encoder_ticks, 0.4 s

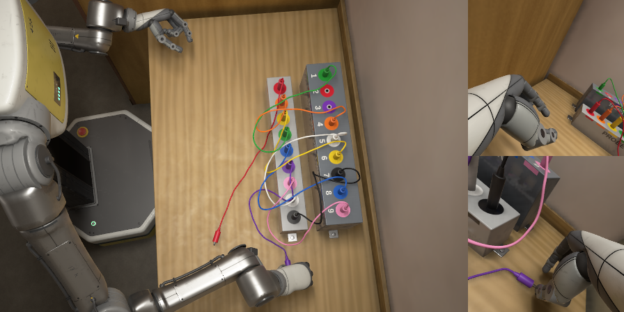R joints 9 55 -22 90 42 -44 22, 597 -526 53, 1 0 -100, 100 0 1, 12, tips 15 30 134, 17 71 136, 6 47 80, -11 43 71. L joints -31 12 -28 132 -21 -35 91, 415 155 160, 54 -67 -51, -78 -63 0, 12, tips 15 -30 134, 17 -71 135, 7 -47 80, -11 -44 71. Torso joints 855. Base. Camera 443 -519 1460, 4 24 -97, 98 -18 -1
2147,2670,1793,3072,2521,1545,2297,12,15,30,134,17,71,136,6,47,80,-11,43,71,1694,2186,1726,3552,1814,1649,3078,12,15,-30,134,17,-71,135,7,-47,80,-11,-44,71,855,0,0,2048

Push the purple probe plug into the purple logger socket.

2152,2637,1777,3046,2488,1552,2300,12,15,30,134,16,71,136,6,47,80,-11,43,71,1694,2186,1726,3552,1814,1649,3078,12,15,-31,134,17,-71,135,7,-47,79,-11,-44,72,855,0,0,2048
